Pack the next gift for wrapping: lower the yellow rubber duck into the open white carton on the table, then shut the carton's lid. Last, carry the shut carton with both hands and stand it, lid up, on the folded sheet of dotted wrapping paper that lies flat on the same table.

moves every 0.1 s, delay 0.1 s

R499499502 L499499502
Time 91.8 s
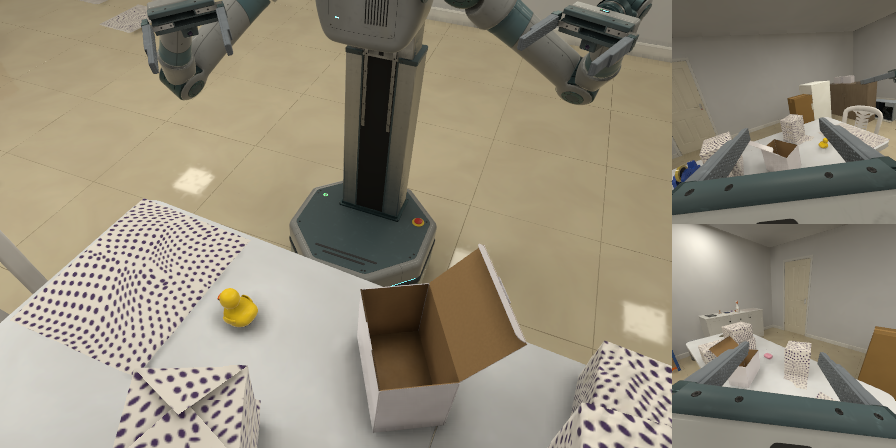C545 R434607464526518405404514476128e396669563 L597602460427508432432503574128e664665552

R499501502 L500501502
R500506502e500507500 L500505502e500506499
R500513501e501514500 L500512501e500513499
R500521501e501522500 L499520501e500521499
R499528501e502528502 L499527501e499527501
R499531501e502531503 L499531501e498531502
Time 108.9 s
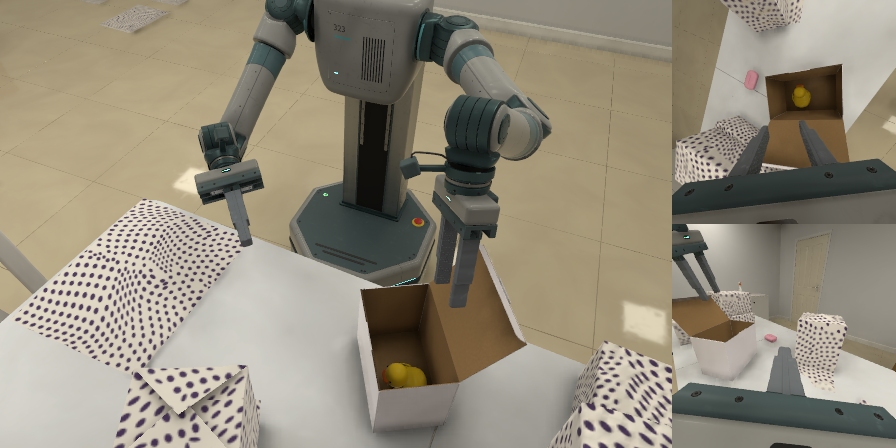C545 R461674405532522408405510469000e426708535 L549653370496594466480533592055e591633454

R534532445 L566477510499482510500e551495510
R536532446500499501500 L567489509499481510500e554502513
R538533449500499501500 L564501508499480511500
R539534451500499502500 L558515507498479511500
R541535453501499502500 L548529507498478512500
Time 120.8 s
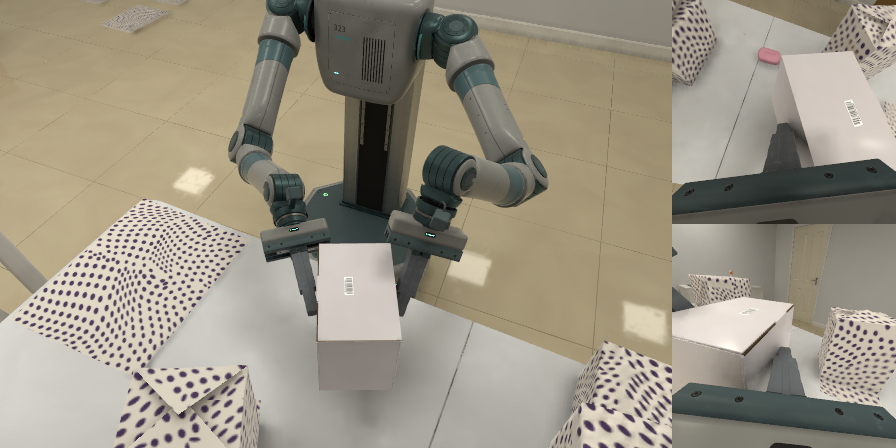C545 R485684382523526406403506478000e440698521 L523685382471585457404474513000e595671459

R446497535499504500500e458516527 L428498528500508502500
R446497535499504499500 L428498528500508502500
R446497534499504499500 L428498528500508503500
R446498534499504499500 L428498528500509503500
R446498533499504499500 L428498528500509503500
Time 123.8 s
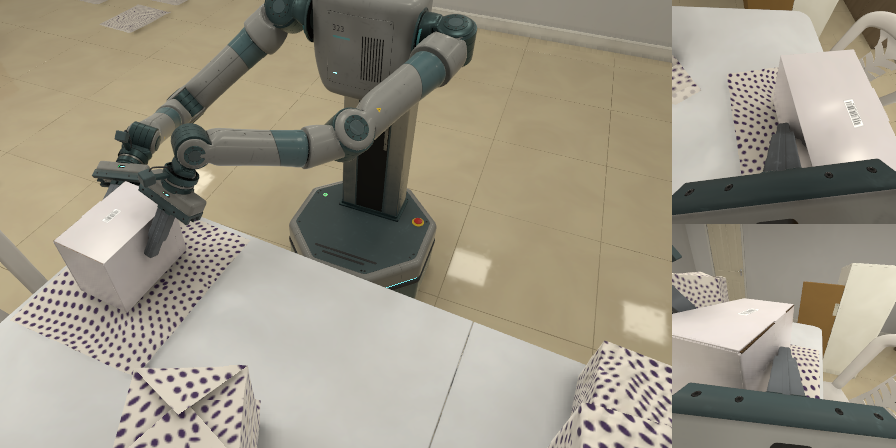C545 R367700444481525405402506521000e386709589 L401701427456586473419475552000e508660481

R509506498e502501499
R508502498e500499498 L496502506
R504501500e497496501 L501502504
R497500503e493493504 L507502501
R487499507e487487510 L516500496e514513492
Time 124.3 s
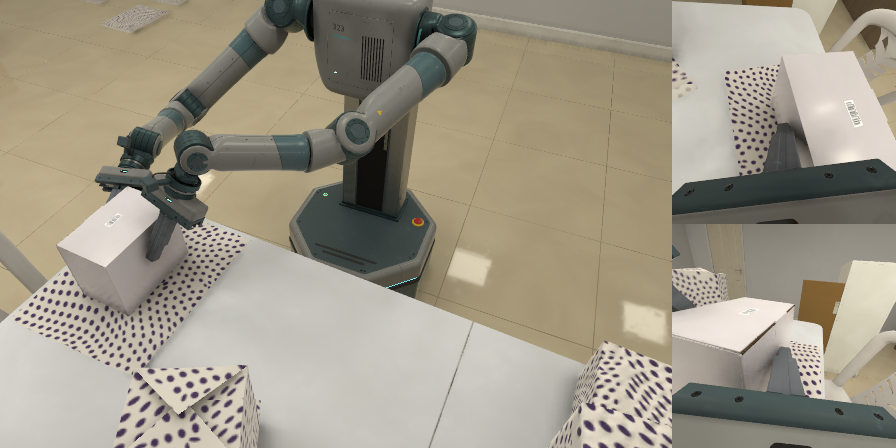C545 R367703444482525405402506520000e386709590 L401703428455585473419474553000e509662480

R477497512e483482514 L526498490
R469491516e479477517 L533493485
R469488517e480476516 L535488484
R478489512e485481511 L526490490
R488493507e492489505 L515494495
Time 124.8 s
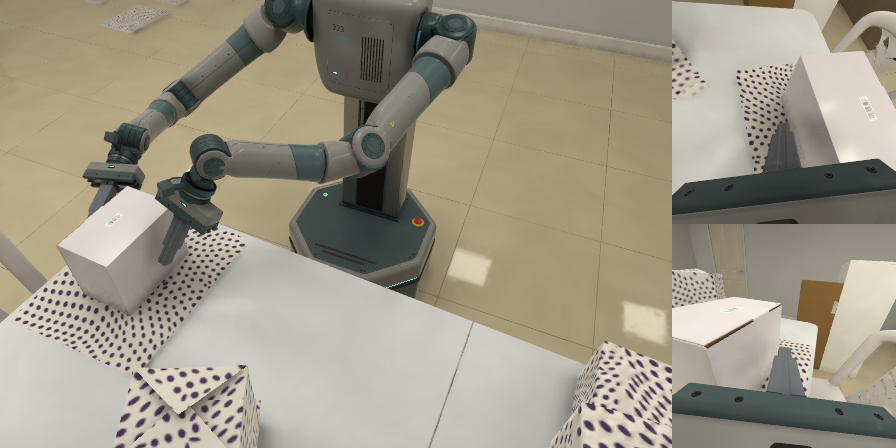C545 R358701449483525405402507519000e379702596 L411702423453585474420472554000e519667474

Re497496501
hold
hold
hold
hold
hold
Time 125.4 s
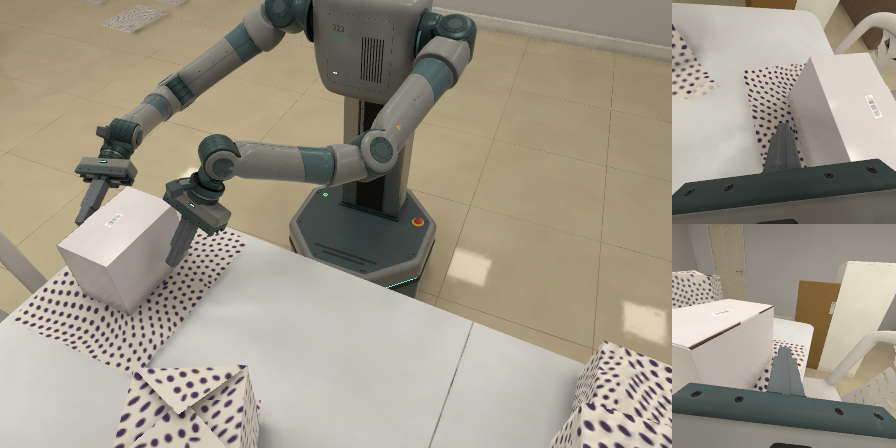C545 R355700450484525405402507519000e378701597 L413701422453585475420472554000e520667473

R503499499 L503498500
R504499498
hold
L502499500
hold
hold
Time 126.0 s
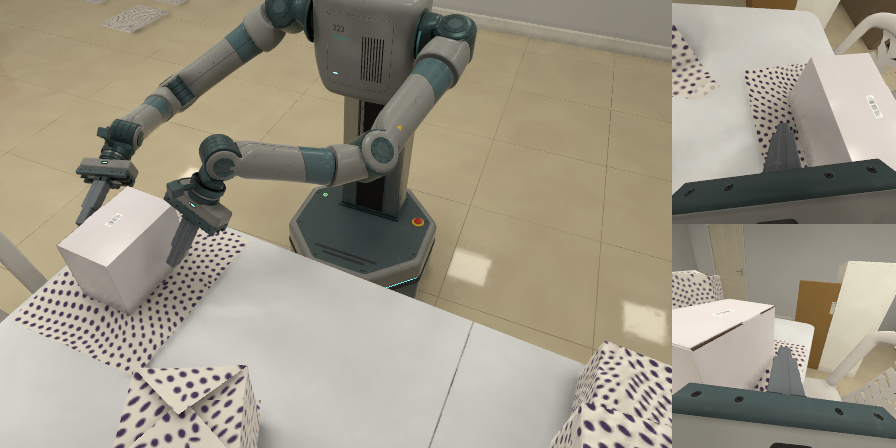C545 R356700449484525405402507519000e378701596 L414701422453585474420472554000e520667473

R504492513500500500540 L508484505500500500540
R506484527500500500540 L515468508500500500540
R509475543500500500540e491490539 L522449512500500500540
R511470551500500500520e489484547 L526440515500500500523
R511470552e489481548 L526439515
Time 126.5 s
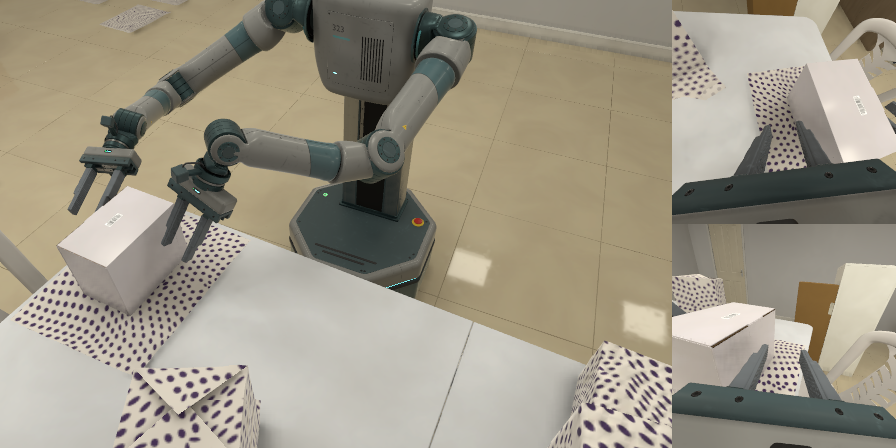C545 R358694460483525405402507519060e376699607 L419688425453585474420472553059e525664469

R510473547e490480544 L525443514
R508478538e492483535 L520454511
R506484528e494486526 L515465508
R504490517e497491515 L510480505
Re498495507
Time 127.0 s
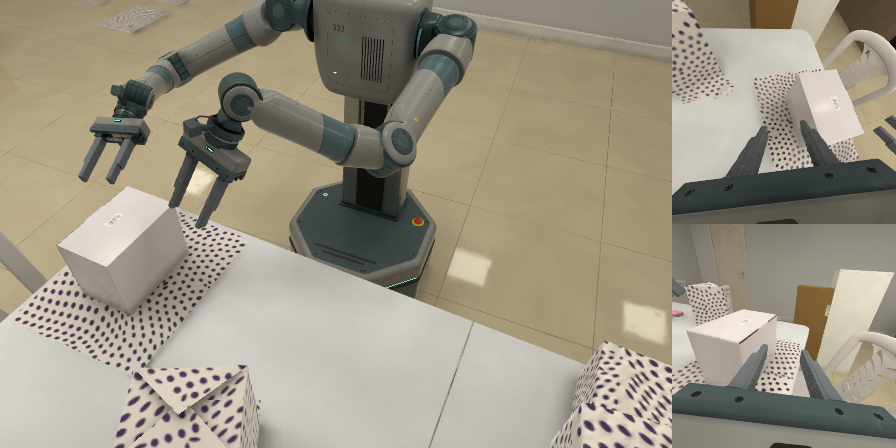C545 R361686475483525405402507519060e373692621 L426671429453585474420472553059e529657466

hold
hold
hold
L501498501
hold
